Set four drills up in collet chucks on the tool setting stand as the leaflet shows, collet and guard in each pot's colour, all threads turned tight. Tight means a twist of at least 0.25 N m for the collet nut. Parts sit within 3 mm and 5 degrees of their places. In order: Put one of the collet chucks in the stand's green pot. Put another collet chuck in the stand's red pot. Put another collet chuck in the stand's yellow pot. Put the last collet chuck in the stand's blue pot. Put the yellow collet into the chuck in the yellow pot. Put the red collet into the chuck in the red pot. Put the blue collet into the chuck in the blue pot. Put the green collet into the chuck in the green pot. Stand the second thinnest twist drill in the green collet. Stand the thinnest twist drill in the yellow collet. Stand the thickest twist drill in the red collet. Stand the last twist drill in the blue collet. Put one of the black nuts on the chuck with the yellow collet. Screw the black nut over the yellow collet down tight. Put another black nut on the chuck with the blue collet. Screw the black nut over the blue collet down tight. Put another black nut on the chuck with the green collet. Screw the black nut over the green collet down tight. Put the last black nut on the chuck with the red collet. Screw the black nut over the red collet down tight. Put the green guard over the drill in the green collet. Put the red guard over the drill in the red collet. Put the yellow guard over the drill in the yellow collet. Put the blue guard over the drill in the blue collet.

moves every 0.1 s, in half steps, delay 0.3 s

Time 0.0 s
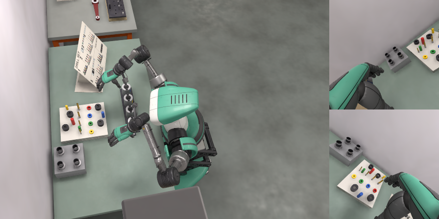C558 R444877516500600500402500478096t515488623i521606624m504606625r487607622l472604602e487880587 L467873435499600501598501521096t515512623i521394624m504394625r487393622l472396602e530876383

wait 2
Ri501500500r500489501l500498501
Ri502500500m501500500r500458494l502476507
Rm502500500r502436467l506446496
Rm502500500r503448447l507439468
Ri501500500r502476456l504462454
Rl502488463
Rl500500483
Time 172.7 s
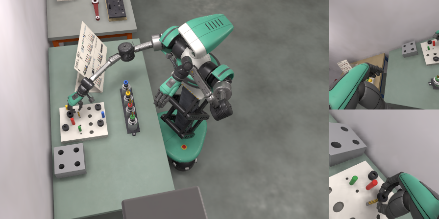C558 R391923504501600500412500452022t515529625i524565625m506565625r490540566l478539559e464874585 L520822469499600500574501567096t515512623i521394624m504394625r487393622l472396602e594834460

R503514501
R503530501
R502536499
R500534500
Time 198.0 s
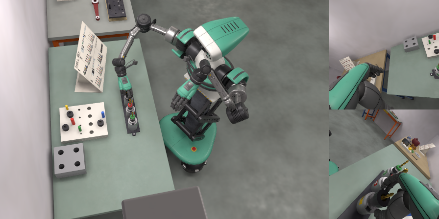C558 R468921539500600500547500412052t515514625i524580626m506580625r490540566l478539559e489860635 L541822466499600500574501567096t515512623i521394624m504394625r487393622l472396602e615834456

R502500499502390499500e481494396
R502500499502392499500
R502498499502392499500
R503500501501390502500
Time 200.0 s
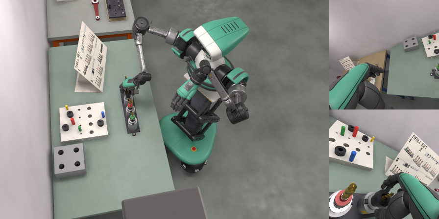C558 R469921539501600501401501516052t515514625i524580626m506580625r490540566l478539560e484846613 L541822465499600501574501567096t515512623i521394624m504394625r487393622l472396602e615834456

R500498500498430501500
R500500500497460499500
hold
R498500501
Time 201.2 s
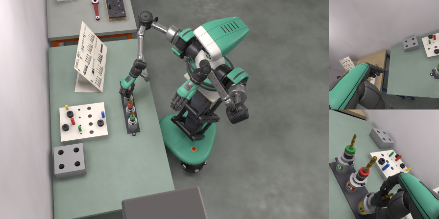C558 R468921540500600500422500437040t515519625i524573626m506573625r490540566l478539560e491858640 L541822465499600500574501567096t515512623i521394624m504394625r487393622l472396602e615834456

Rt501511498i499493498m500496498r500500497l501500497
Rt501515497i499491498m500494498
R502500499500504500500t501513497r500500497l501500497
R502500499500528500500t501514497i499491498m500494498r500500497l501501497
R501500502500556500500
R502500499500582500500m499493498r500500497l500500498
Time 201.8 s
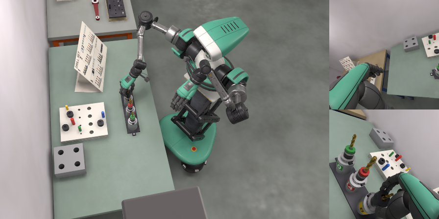C558 R468921539500600500422500437036t515520624i524571626m507571625r490540564l479539557e491858640 L541822465499600500574501567096t515512623i521394624m504394625r487393622l472396602e615834456

R502500499503600501500t502513498r500501497l500500498
R502500499503608501500e469470389
R502500499500610500500
R503500501500610500500t503513497r500501498l500501498
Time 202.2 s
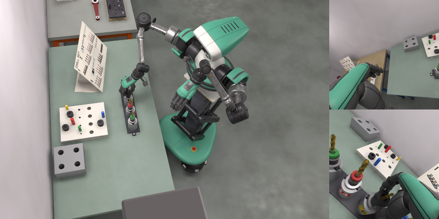C558 R468921539501600499404500471036t514521624i524571626m507572625r490540561l479540555e487855631 L541822466499600500574501567096t515512623i521394624m504394625r487393622l472396602e615834456

R503500501502610499500e494500407
R502500499503610498500e502484414
R502500499502610499500t502513498i498491498r499501499l500501499e507482423
R503500496500610500500
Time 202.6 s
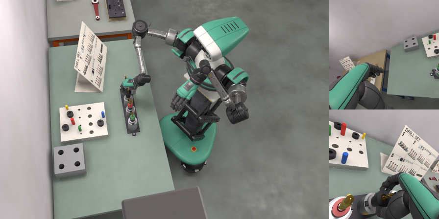C558 R468921540500600498413501550036t514521624i524571626m506571625r490541558l479540553e482852610 L541822465499600500574501567096t515512623i521394624m504394625r487393622l472396602e615834456

R503500496500608500500
R502500499499608498500
R500500500499608498500
R500500500500608500500
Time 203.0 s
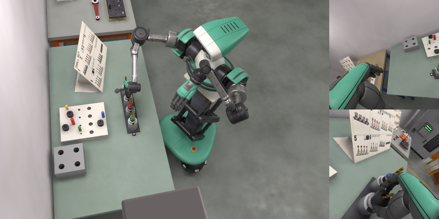C558 R468921539499600500479500598036t515521624i524571626m506571625r490542556l478541551e483850594 L541822465499600500574501567096t515512623i521394624m504394625r487393622l472396602e615834456

R500500500500610500500
R500500500500610500500t500513497r500501499
R499500498500608500500e496508555
R497500499498608501500
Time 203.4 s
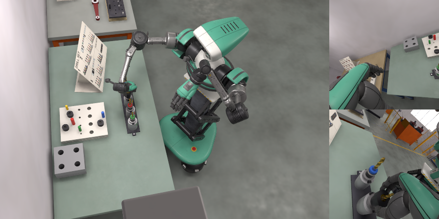C558 R469921539500600500557500582036t516521624i524571626m506571625r490542556l478542551e482856592 L541822465499600500574501567096t515512623i521394624m504394625r487393622l472396602e615834456

R498500501498608501500
R498502501498608501500e507502595
R498502501498610501500
R498500501498610501500
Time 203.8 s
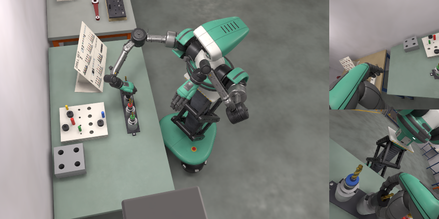C558 R468921539500600500599500513036t516521624i524571626m506571625r490543556l478542551e481858603 L541822466499600500574501567096t515512623i521394624m504394625r487393622l472396602e615834456

R497500502498606501500
R498500501498590501500
R498500501498570501500t499513498m501494499e522500556
R498500501498538501500
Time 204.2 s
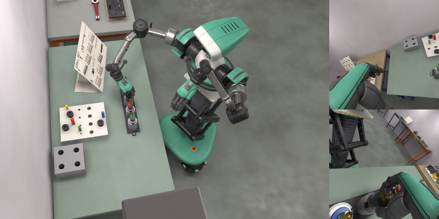C558 R468921539500600500577500436036t515521624i524571625m506571625r490543556l478542551e484859624 L541822465499600500574501567096t515512623i521394624m504394625r487393622l472396602e615834456

R498500501498512501500
hold
R498500501501500502500
hold
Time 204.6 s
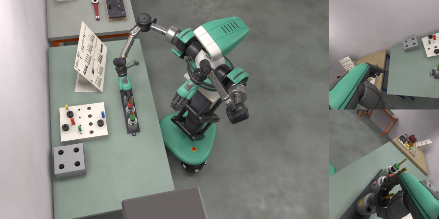C558 R468921539501600499535499406036t514521624i524571625m507571625r490543556l478542551e489859636 L541822466499600500574501567096t515512623i521394624m504394625r487393622l472396602e615834456

hold
Rt501510499i499493499m500495499
Rt500503500i500498500m500498500
Rt500499500i500501500m500501500
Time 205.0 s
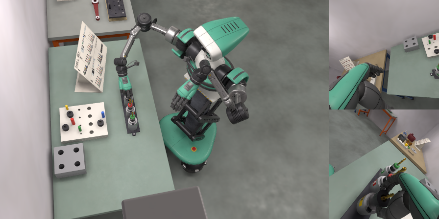C558 R468921539500600499534499406037t514520625i524571626m507572626r490543556l478542551e489859637 L541822465499600500574501567096t515512623i521394624m504394625r487393622l472396602e615834456

Rt500499500i500501500m500501500
Rt500498500i500502500m500502500
Rt500498500i500502500m500502500
Rt500495500i499506500m500506500r500499501l500499501
Rt501495500i499507500m500506500r500499502
Ri500505500r500498506l501498505
Rr500499505l501499504
hold
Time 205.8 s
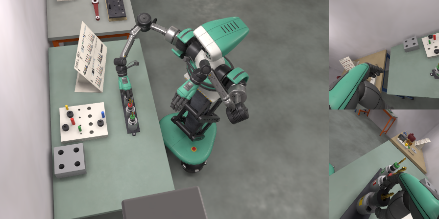C558 R468921539500600500534500406046t514516625i524577626m507577626r490542556l478541551e489859637 L541822465499600500574501567096t515512623i521394624m504394625r487393622l472396602e615834456

Rr500500502l501499503
R500500500500496500500m499500500r500500502
R500500500500472500500r500500502l501499503
R500500500500444500500r500500502l500500502
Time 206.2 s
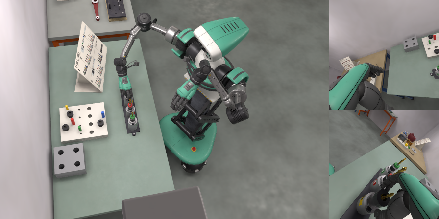C558 R468921539500600500534500406052t515514625i524580626m507580626r490541561l478540555e489859637 L541822465499600500574501567096t515512623i521394624m504394625r487393622l472396602e615834456

R500500500502418499500r500500502
R499500498502400499500r500500502
R501500497500392500500e473494398
R501500497500390500500l500500501
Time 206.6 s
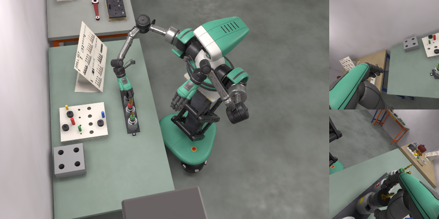C558 R468921539500600500560500420052t515513625i524580626m506580626r490541564l479539559e487859632 L541822466499600500574501567096t515512623i521394624m504394625r487393622l472396602e615834456

R502498499502390499500
R503498501503392501500
R503500501503392501500e502492423
R502500499503390501500
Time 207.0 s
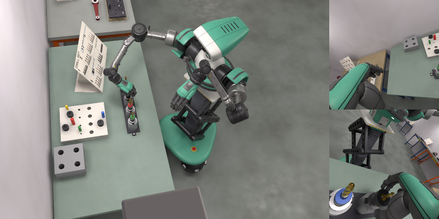C558 R468922539500600499599500488052t515513625i524580626m506580626r490541566l478539559e482858612 L541822465499600500574501567096t515512623i521394624m504394625r487393622l472396602e615834456

R500498500501390502500e506480446
R500498500501390502500e510464465
R501498502501390502500
R499498503501390502500
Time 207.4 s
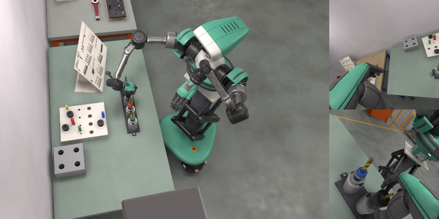C558 R469922539501600499576500565052t515513625i524580626m506580626r490541566l478539560e482857596 L541822465499600500574501567096t515512623i521394624m504394625r487393622l472396602e615834456

R499498503501390502500e504470511
R499500503501392502500
R500500500501392502500
R500500500501392502500
